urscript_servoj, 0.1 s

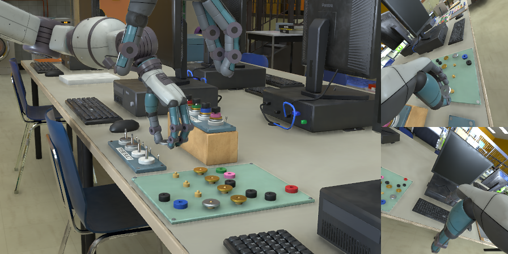R joints 83 90 -39 129 75 -72 41, 585 -420 342, 0 0 -100, 100 0 0, 119, tips 21 -14 152, 30 130 154, 6 130 155. L joints 87 53 -70 118 62 -56 12, 655 105 95, 1 1 -100, -63 77 0, 31, tips 21 -32 153, 34 -83 154, 9 -83 155. Torso joints 406. Base. Camera 459 -1159 428, 19 95 -23, 98 -20 1
servoj([1.4418, 1.5720, -0.6852, 2.2479, 1.3093, -1.2556, 0.7196]) # right
rq_move(0) # right
set_thumb([0.021, -0.014, 0.152]) # right
set_index([0.030, 0.130, 0.154]) # right
set_middle([0.006, 0.130, 0.155]) # right
servoj([1.5203, 0.9295, -1.2255, 2.0544, 1.0817, -0.9795, 0.2111]) # left
rq_move(189) # left
set_thumb([0.021, -0.032, 0.153]) # left
set_index([0.034, -0.083, 0.154]) # left
set_middle([0.009, -0.083, 0.155]) # left
set_torso([0.406])
set_base([0.000, 0.000, 0.0000])

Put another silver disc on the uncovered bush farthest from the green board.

servoj([1.4430, 1.5709, -0.6841, 2.2475, 1.3094, -1.2593, 0.7186]) # right
servoj([1.5035, 1.0512, -1.2139, 2.0850, 1.1698, -0.9294, 0.1196]) # left
rq_move(221) # left
set_thumb([0.022, -0.038, 0.152]) # left
set_index([0.033, -0.081, 0.154]) # left
set_middle([0.009, -0.080, 0.154]) # left
set_base([0.000, 0.000, 0.0001])
